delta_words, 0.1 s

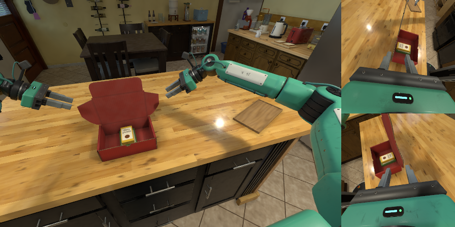R -8 349 580, -82 57 -3, -5 -1 100, 42. L -394 336 477, 77 57 28, 38 -5 -93, 40. Base. Head -17 39. Camera 564, 0 63 78, 100 0 0

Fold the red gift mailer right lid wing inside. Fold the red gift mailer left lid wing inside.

R left 11 up 4 away 18 ccw 10 close 3 L left 15 down 10 away 17 tipaway 2 cw 5 tipleft 1 B500500500 E499500
